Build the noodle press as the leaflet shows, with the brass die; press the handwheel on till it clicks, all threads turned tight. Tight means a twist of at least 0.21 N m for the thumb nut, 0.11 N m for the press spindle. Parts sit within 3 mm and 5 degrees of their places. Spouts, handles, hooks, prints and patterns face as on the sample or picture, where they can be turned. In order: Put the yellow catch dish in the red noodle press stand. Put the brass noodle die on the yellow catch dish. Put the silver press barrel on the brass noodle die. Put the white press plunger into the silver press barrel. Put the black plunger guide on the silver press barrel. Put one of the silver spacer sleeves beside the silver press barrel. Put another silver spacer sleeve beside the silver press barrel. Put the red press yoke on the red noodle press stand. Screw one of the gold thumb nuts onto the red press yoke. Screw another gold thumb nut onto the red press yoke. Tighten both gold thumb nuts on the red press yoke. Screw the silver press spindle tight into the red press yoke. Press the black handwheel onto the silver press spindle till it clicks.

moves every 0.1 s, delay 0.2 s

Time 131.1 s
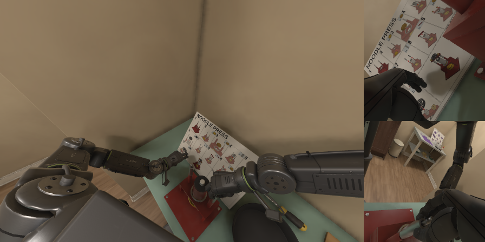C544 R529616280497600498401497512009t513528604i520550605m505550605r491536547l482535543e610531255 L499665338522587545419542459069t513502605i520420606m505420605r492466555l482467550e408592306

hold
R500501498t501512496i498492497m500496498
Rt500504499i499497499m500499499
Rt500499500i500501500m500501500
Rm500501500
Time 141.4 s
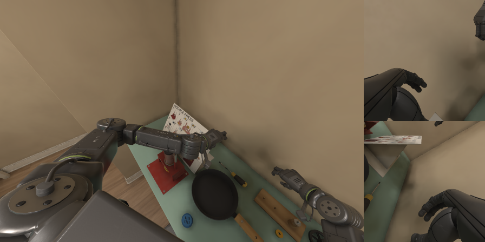C544 R610644304521591536462474589029t512519604i520560605m505560605r491533555l482533550e582622204 L541619335530588537421545458069t513502605i520420606m505420605r492466555l482467550e433587327

B470445501
B472449501
B474453501
B477458501
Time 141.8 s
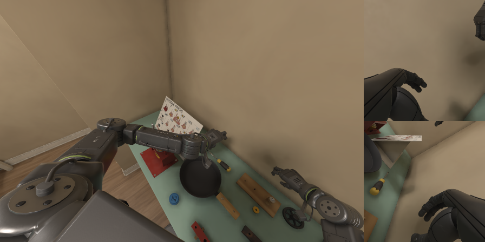C544 R610644304521591536462473588029t512519604i520560605m505560605r491533555l482533550e582622204 L541619335530588537421545458069t513502605i520420606m505420605r492466555l482467550e433587327

B480464501
B484470501
B487477500
B491484500
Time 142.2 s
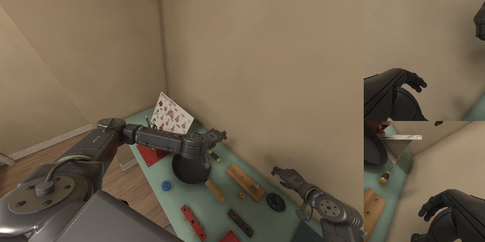C544 R609644304521591536462473588029t512519604i520560605m505560605r491533555l482533550e582622203 L541619336530588537421545458069t513502605i520420606m505420605r492466555l482467550e433587326

B495492500
hold
hold
hold
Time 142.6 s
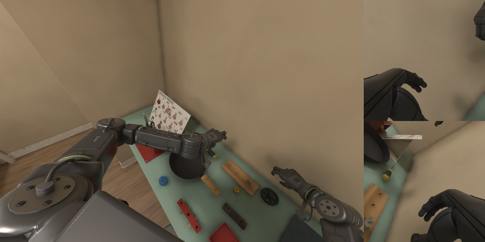C544 R609644305521591536462473588029t512519604i520560605m505560605r491533555l482533550e583622202 L541619336530588537421545458069t513502605i520420606m505420605r492466555l482467550e434587325

hold
hold
L498503494t500497500i500502500m500503500
L495509490498500499500t500492500i500507500m500508500
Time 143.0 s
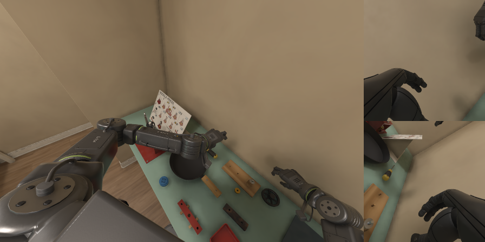C544 R610644304521591536462474589029t512519604i520560605m505560605r491533555l482533550e584622200 L541619335530588537421545458069t513502605i520420606m505420605r492466555l482467550e435587324

L489519481496501497500t500488500i500511500m500512500
L485529473494501495500t499493500i500506500m501507500
L481538465492502494500t500494500m500503500
L479544460490502493500t499500500i500501500m500502500e475524475
